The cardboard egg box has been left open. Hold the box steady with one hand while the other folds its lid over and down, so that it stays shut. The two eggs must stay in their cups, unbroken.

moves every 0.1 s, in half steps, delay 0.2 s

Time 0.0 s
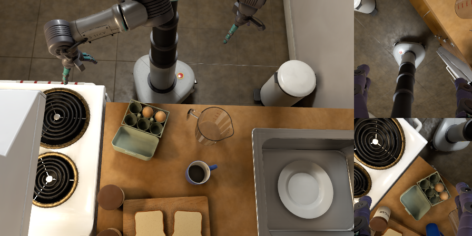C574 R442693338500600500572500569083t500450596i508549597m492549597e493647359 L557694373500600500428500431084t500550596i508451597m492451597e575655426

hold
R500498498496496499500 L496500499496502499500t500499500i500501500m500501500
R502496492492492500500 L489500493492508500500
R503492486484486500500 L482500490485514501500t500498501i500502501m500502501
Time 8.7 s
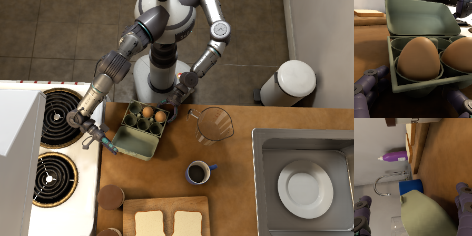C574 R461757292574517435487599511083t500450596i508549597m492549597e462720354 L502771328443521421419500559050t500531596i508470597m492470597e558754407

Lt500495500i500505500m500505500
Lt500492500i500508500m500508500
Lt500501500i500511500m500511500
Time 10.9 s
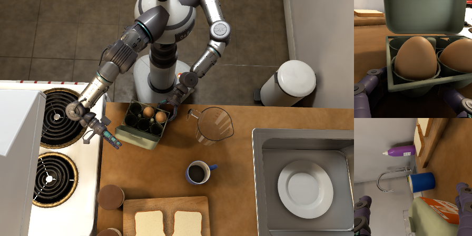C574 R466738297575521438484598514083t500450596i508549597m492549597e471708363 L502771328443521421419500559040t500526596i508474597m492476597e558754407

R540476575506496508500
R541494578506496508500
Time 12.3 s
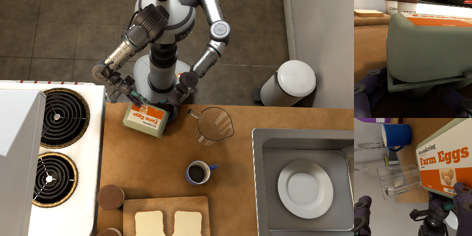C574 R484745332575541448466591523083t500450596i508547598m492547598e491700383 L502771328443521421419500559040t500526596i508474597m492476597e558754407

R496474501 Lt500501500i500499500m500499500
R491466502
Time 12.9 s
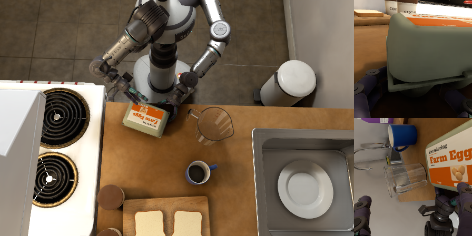C574 R481736333575541448466591523083t500450596i508549597m492549597e490699387 L502771328443521421419500559044t500528596i508472597m492474597e559754407

R461476516i500501500m500501500 L531494542t500505500i500495500m500494500
R462480514 L543490560t500507500i500492500m500491500
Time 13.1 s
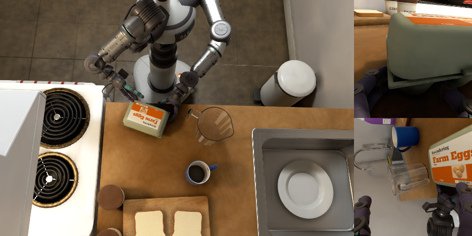C574 R477733334575541448466591523083t500450596i508549597m492549597e487698388 L503771329443521421419500559046t500529596i508471597m492473597e562755408

R468484513 L545484564t500510500i500489500m500489500
R475490511 L538480556t500511500i500489500m500488500
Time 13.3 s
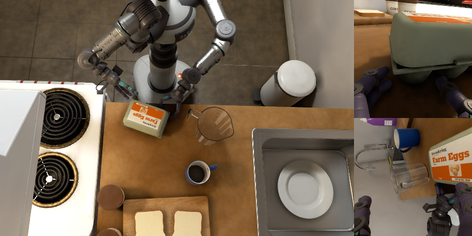C574 R473730336575541448466591523083t500450596i508549597m492549597e484697389 L507770335443521421419500559051t500531596i508469597m492471597e570755412

R486496505 L523486534t500512500i500488500m500488500
R496498501 L507494512t500510500i500490500m500489500
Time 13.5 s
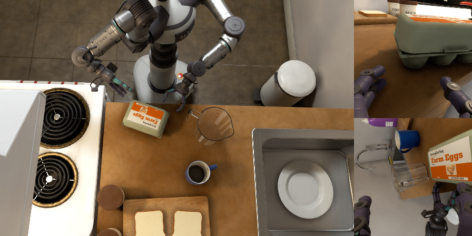C574 R470729337575541448466591523083t500450596i508550597m492550597e482697389 L512768342443521421419500559063t500537596i508462597m492464597e577755416

Lt500507500
hold
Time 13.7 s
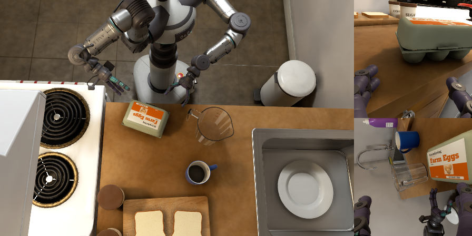C574 R469728337575541448466591523083t500450596i508550597m492550597e481697389 L514767344443521421419500559078t500545596i508455597m492456597e579754417

Lm500499500
hold
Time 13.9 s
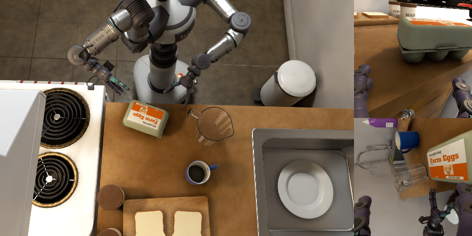C574 R469728337575541448466591523083t500450596i508550597m492550597e481697389 L514767344443521421419500559084t500549596i508451597m492451597e579754417

hold
hold
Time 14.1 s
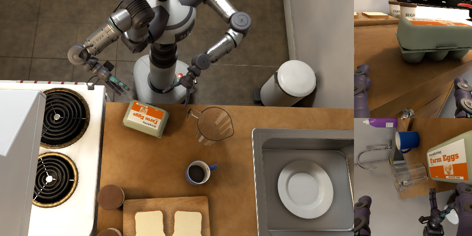C574 R469728337575541448466591523083t500450596i508550597m492550597e481697389 L514767344443521421419500559084t500550596i508451597m492451597e579754417

hold
hold
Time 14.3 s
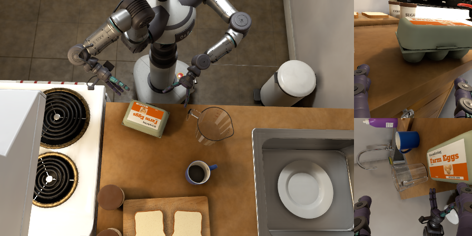C574 R469728337575541448466591523083t500450596i508550597m492550597e481697389 L514767344443521421419500559084t500550596i508451597m492451597e579754417

hold
hold
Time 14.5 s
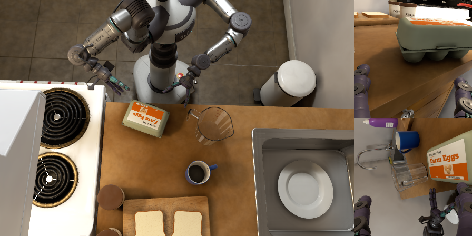C574 R469728337575541448466591523083t500450596i508550597m492550597e481697389 L514767344443521421419500559084t500550596i508451597m492451597e579754417

hold
hold
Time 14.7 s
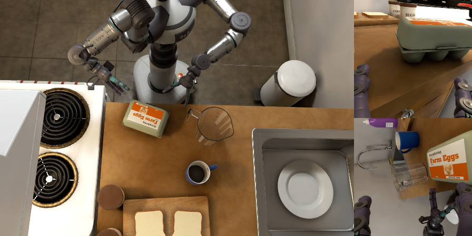C574 R469728337575541448466591523083t500450596i508550597m492550597e481697389 L514767344443521421419500559084t500550596i508451597m492451597e579754417

done
